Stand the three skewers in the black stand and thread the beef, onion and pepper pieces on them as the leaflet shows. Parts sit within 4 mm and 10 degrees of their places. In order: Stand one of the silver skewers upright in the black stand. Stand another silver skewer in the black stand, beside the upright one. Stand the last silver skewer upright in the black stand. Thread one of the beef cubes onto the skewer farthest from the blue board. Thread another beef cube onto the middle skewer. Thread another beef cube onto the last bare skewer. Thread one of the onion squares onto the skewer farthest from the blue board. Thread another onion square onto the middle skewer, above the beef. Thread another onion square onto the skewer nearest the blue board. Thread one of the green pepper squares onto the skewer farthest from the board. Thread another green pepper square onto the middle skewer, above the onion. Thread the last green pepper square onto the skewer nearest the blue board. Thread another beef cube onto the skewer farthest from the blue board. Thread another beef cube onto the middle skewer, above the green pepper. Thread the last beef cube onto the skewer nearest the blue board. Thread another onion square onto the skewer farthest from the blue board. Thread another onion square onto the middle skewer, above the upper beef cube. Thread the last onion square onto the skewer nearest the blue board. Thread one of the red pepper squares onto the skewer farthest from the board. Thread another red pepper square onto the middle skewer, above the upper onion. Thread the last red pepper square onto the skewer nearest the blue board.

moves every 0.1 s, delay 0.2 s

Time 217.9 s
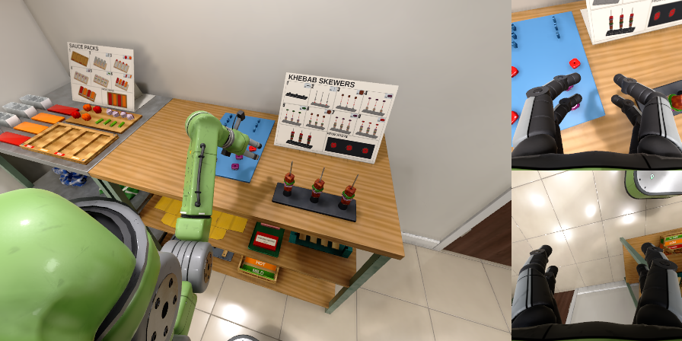C546 R635683251499600500413499549126t518426647i518574647m482574647r482426647e564632223 L489627401540571558583500444048t518532646i518469646m482468646r482532646e462617295 E529546

L456527523501481500500
L454525519501486501500
L453523516501493501500
L458518512
L467513508
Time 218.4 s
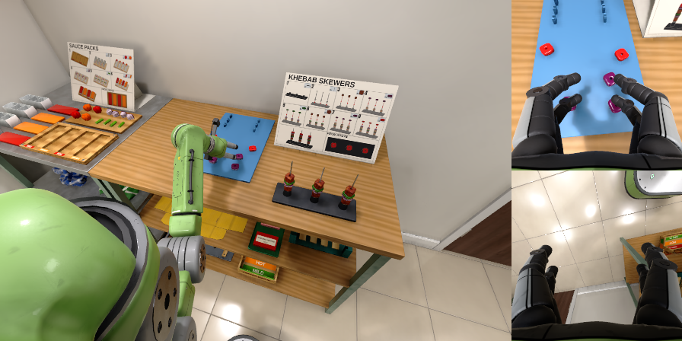C546 R635683251499600500413499549126t518426647i518574647m482574647r482426647e564632223 L465641413526571566593500464048t518532646i518469646m482468646r482532646e457620299 E529546

L482506503500499500500
hold
hold
hold
hold
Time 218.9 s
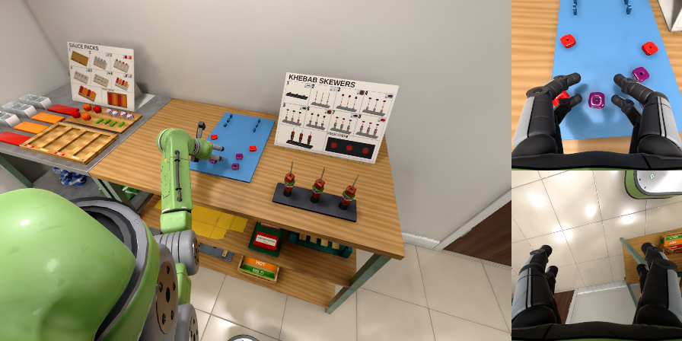C546 R635683251499600500413499549126t518426647i518574647m482574647r482426647e564632223 L457644415525571566594500465048t518532646i518469646m482468646r482532646e454620301 E529546

Le500521505
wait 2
L499507499500502500500t500495500i500505500m500505500r500495500
L499513500500503500500t500489500i500511500m500511500r500490500
L499513500t500489500i500512500m500512500r500489500
L500507499t500488500i500512500m500512500r500489500
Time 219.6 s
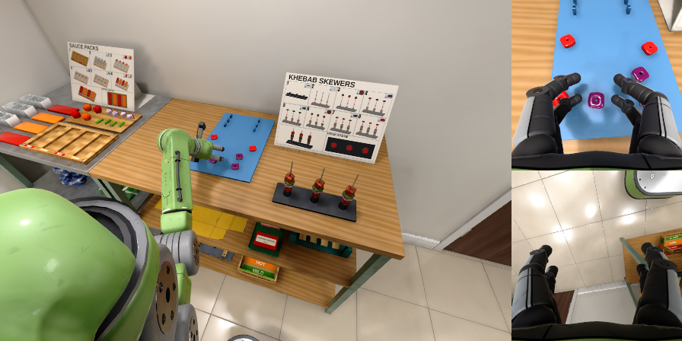C546 R635683251499600500413499549126t518426647i518574647m482574647r482426647e564632223 L456647415526571565593500463043t518530646i518471646m482470646r482530646e454621301 E529546

L500504498t500496500i500505500m500505500r500489500
Lt500496500i500505500m500499500r500501500
Lt500499500i500502500m500504499r500498499
Lt500495498i500507498m500510497r500493497
Li500507497m500511497r500491497
